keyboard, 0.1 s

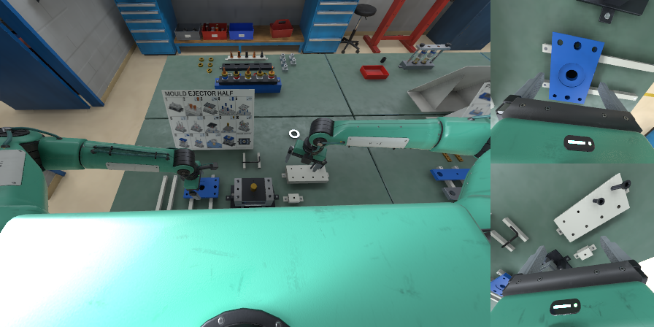R 237 612 334, -1 100 0, 93 1 -37, 110. L -204 684 269, 0 100 0, 2 0 -100, 110. Base. Head -2 61. Camera 750, 0 88 48, 100 0 0

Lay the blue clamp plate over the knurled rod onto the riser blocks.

R> d20 f3 w8 q5
